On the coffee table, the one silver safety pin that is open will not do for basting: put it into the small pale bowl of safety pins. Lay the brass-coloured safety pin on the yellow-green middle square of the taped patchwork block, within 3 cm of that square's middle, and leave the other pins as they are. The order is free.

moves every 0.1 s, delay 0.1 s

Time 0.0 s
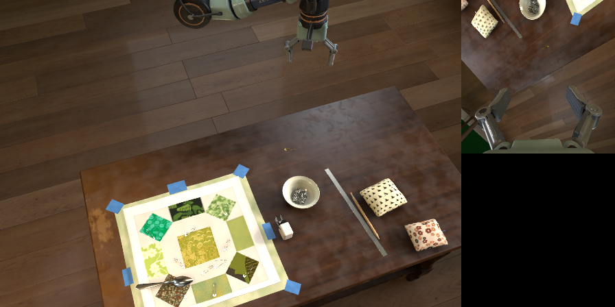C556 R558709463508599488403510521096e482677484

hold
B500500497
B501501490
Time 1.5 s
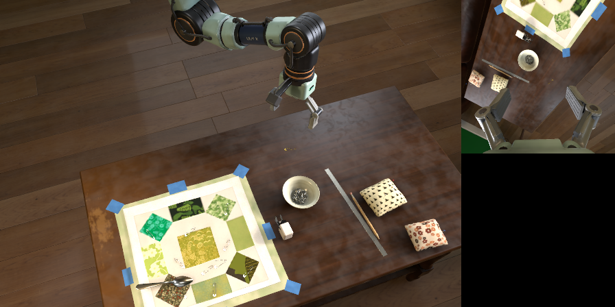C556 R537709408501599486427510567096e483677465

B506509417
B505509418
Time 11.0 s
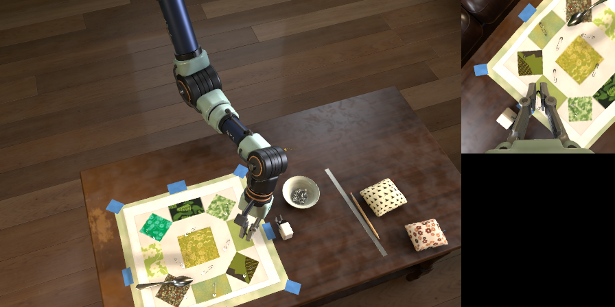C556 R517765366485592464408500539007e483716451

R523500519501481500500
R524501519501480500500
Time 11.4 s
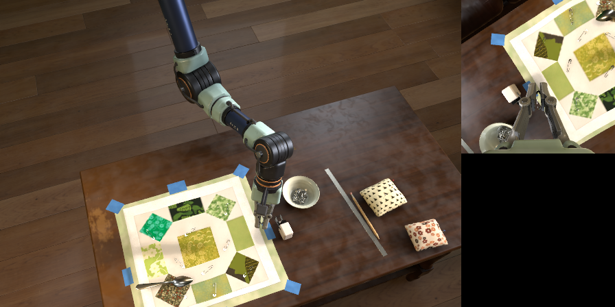C556 R527765374495593463401499512007e482718456

R525500519501481500500
R525501519501481500500
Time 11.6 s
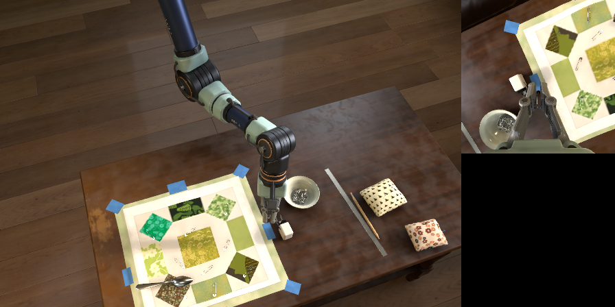C556 R532764377500593463400500499007e482718457

R526500520501480500500
R526500521501480499500
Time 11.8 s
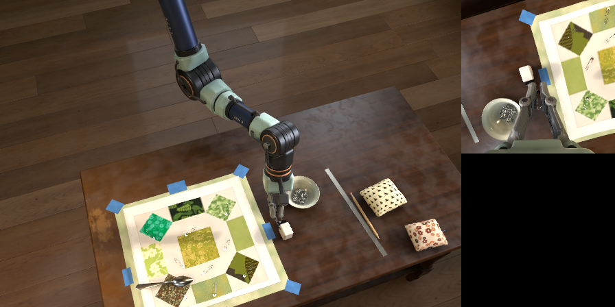C556 R537764381505593464401499485007e483719459

R528500522501480499500
R530502524501480500500
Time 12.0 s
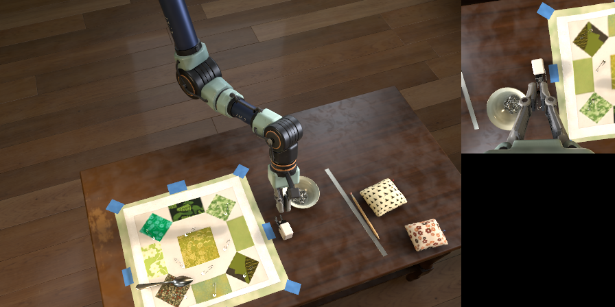C556 R544765387512593466406500467007e483719460

R531504524501481500500
R528507522501484500500
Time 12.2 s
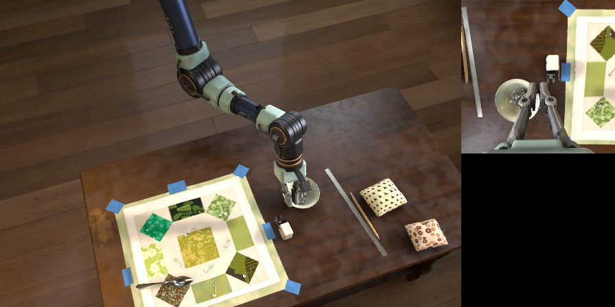C556 R549765391515593467410499457007e484719461

R522508518500488499500
R513506511
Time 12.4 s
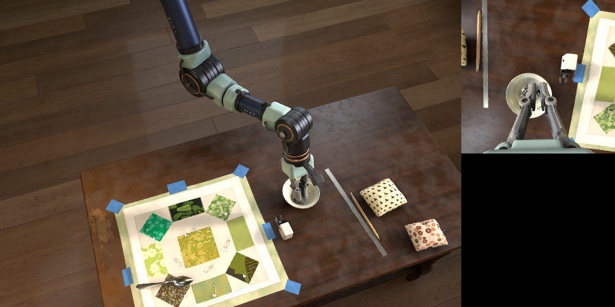C556 R555767395518594470415499448007e485719462

R504502504501498500500
hold
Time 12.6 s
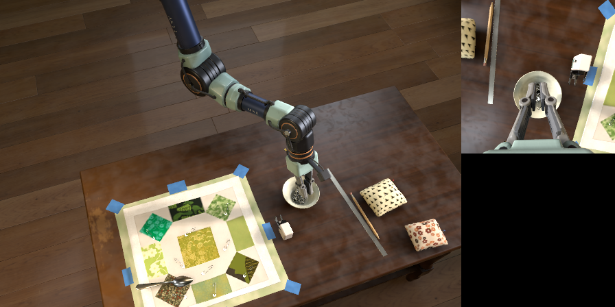C556 R557768397519593470416500445007e486719462

hold
R501507500
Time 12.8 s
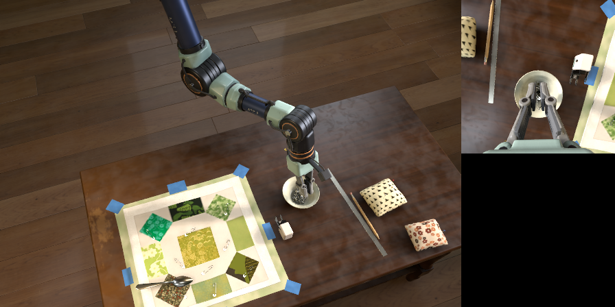C556 R557767397519594471417500445007e486719462

R502513500
R502516500
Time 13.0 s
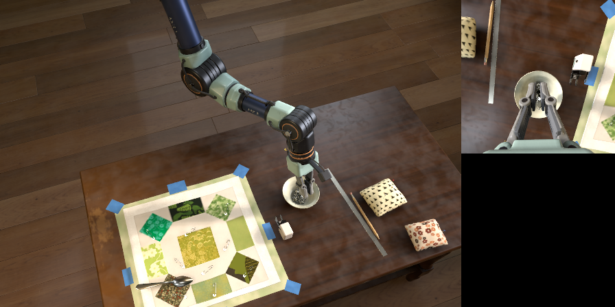C556 R557769397519594471417500445007e486718461

R501514500
R500512500
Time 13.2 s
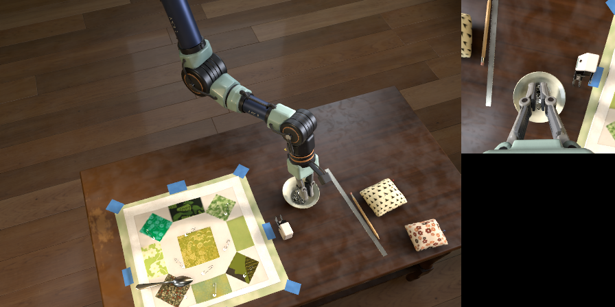C556 R558773397519594471416500445007e486718461

R500509500499500499510
hold
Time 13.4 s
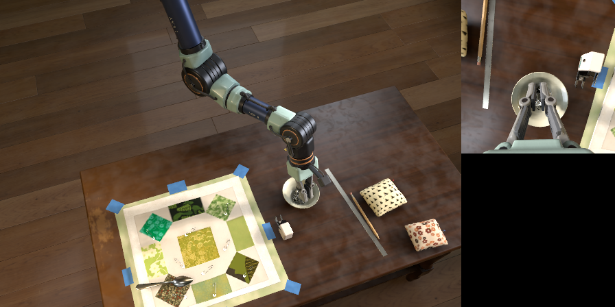C556 R558775397520594470416500445008e486718461

R499502500500500500500
R500500500
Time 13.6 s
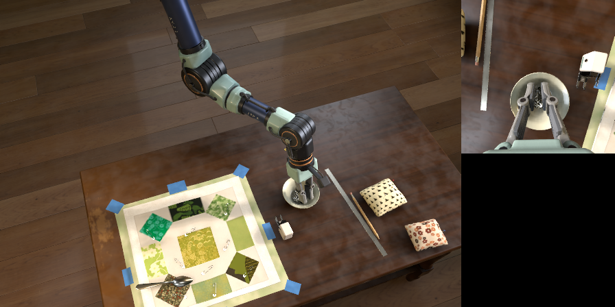C556 R557776397520593470417500445017e486719462

hold
hold
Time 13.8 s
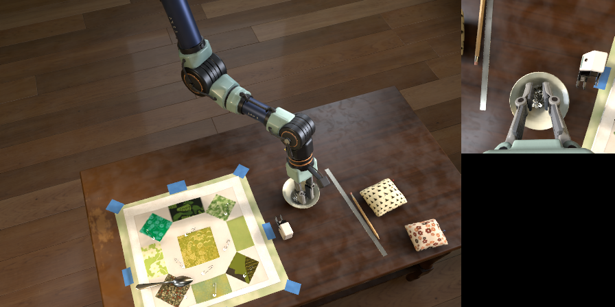C556 R558776397520594470417500445017e486719462

hold
hold
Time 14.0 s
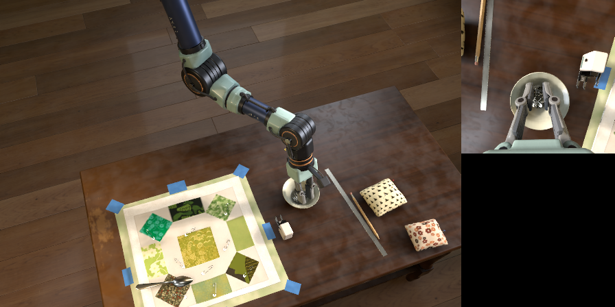C556 R558776397520594470417500445017e486719462

R500487500
R499475502501502499500
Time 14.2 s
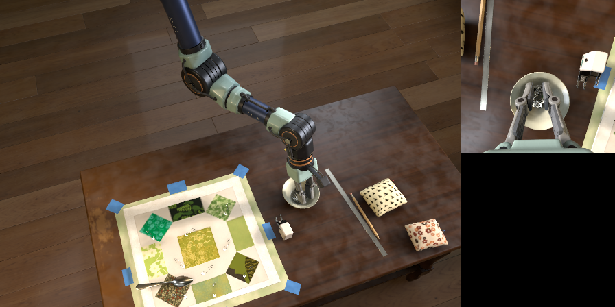C556 R558775397519594471416500445017e486719462

R499473509504510495500
R497479517507519491500
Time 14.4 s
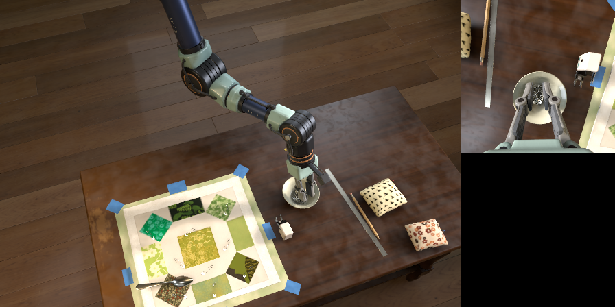C556 R557769398520594471415502447017e485719462

R496488524510524489500
R495496526511526489500
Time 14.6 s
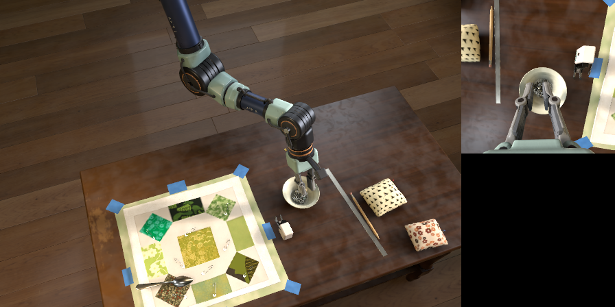C556 R557765402523593473409511461017e483720465

R496501525512527489500
R496502523512525490500
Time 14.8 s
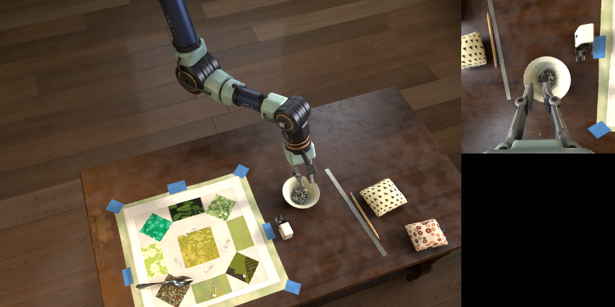C556 R556765408526594476404523485017e480721467

R496502522513525491500
R496502520514525491500
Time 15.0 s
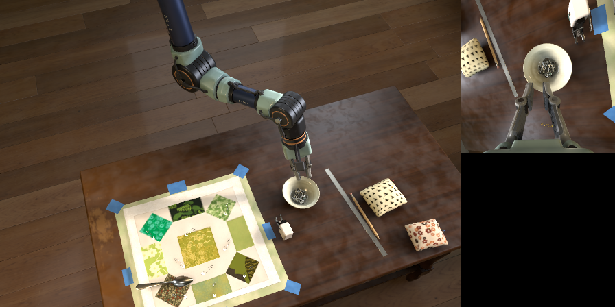C556 R555765412528594479404529499017e477722470

R497502520514526492500
R496502520514526493500
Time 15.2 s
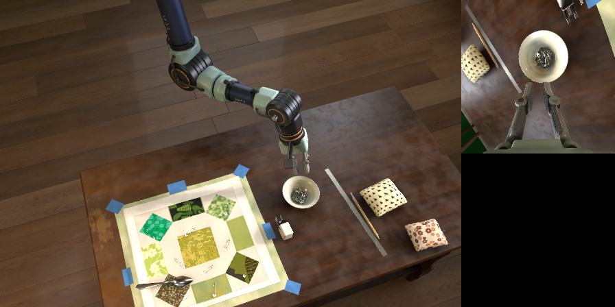C556 R554766417531594483410534525017e475723471

R497502521515526494500
R496504521515525495500
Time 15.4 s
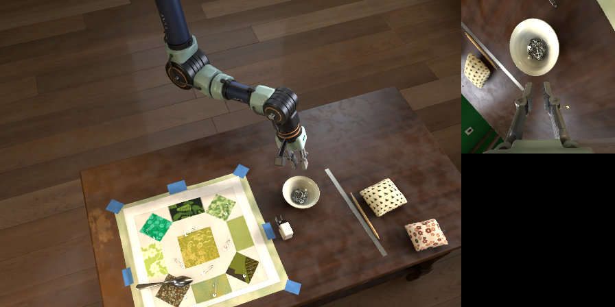C556 R553766420532594486416535541017e473723473

R496504520515525496500
R496505521515526497500
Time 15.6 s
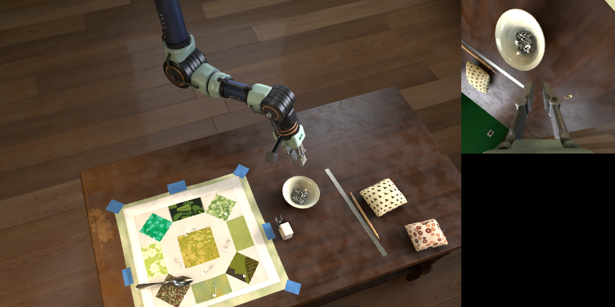C556 R553767425533594490426533559017e471723474

R496505521515525498500
R496506521516525498500
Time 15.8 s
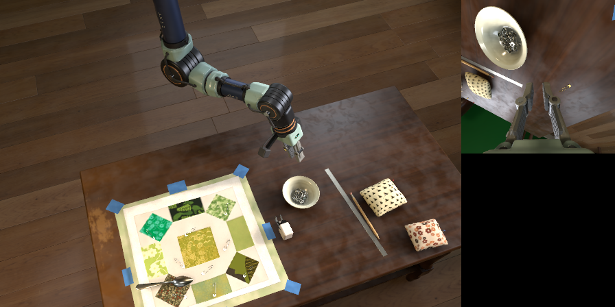C556 R552768429534594493439527574017e469723476

R496508523516526499500
R496510524516526500500
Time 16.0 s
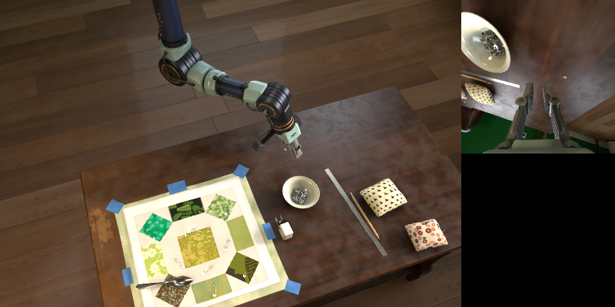C556 R551769434534594499458516589017e467724477

R495512524514524501500
R495511521512519501500
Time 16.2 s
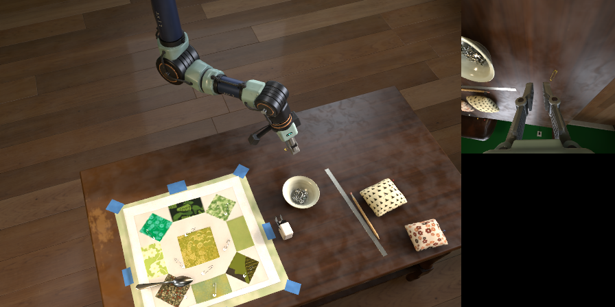C556 R550772440534594503475506597017e465724478

R497507513507511501500
hold
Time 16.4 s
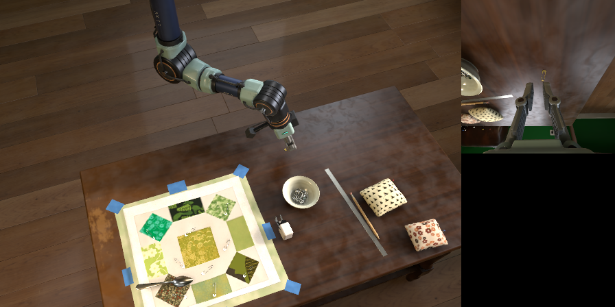C556 R549773443534594505483501599017e464724479

R501500500
hold
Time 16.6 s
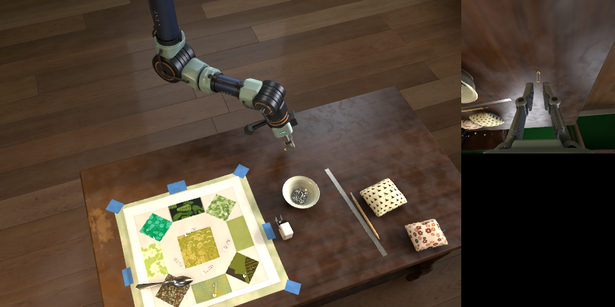C556 R549774443534594505485500599017e464724479

hold
R500508501500502500500
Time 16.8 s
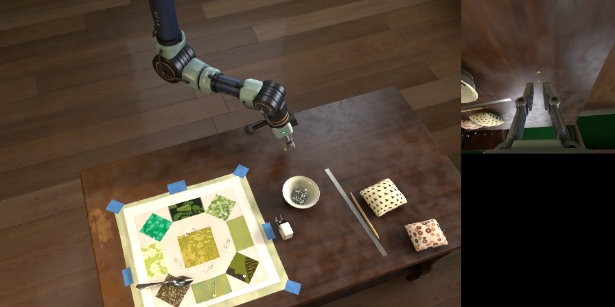C556 R549774443534594505484500599017e464724479

R500515501500504500500
R499516501
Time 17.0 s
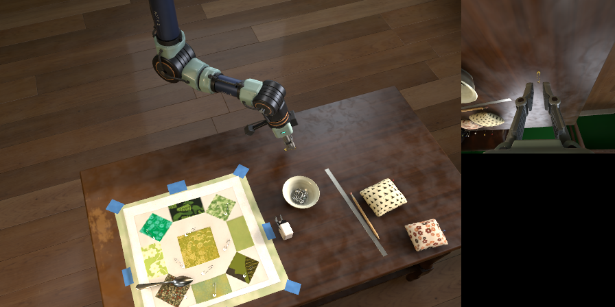C556 R549776443534594504486500599017e464724480

R499512501500502500500
R500508500
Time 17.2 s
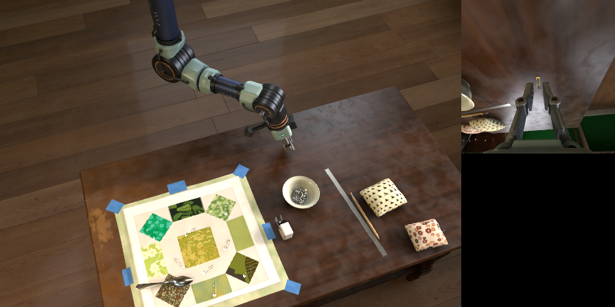C556 R549779443534594504489500599017e464724480

R500506500
R500503500
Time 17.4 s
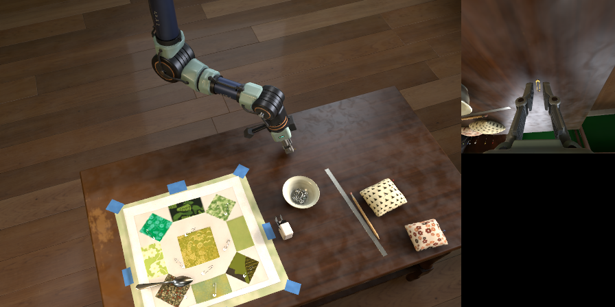C556 R549781443534594504489500599017e464724480

hold
hold
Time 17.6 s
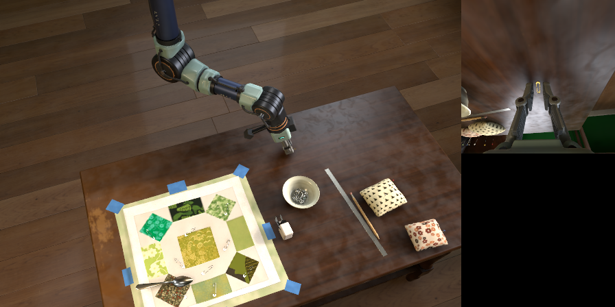C556 R549781443534594504489500599017e463724480

R500501500
R500502500500500500491
hold
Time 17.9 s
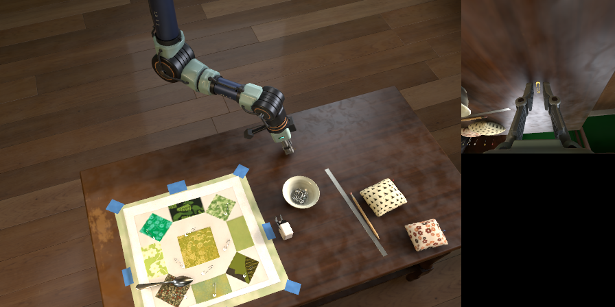C556 R549781443534594504489500599016e463724480

hold
hold
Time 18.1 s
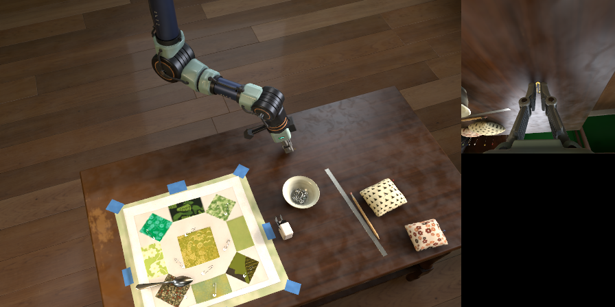C556 R549781443534594504489500599007e463724480

R500502500500500500497
hold
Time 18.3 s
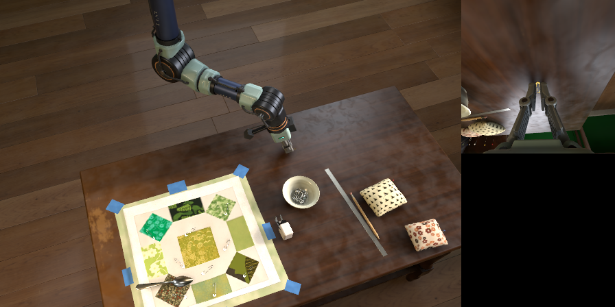C556 R549781443534594504489500599006e463724480

hold
hold
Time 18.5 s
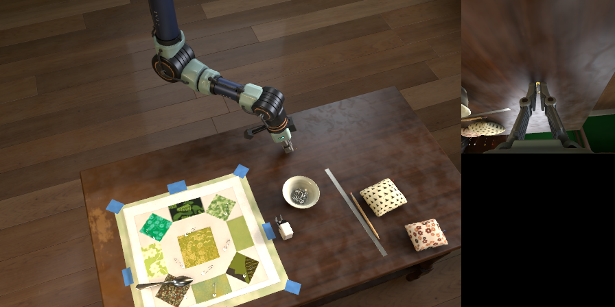C556 R549781443534594504489500599006e463724480

R500499500
R500495500
R500489500
